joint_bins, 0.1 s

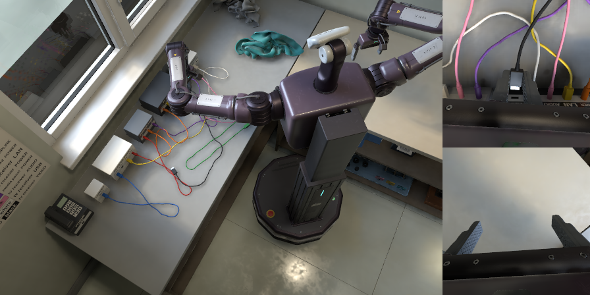R joints 3 121 4 135 -72 26 139, 329 -336 234, 0 0 -100, 0 100 0, 110. L joints 77 68 -84 77 -82 -4 142, 484 473 76, 1 1 -100, -69 72 0, 19. Torso joints 706. Base. Camera -585 414 1561, 43 -2 -90, -22 -97 -8

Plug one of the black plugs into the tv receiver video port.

126 126 126 129 130 124 129 255 117 123 136 115 133 127 122 0 133 128 128 128
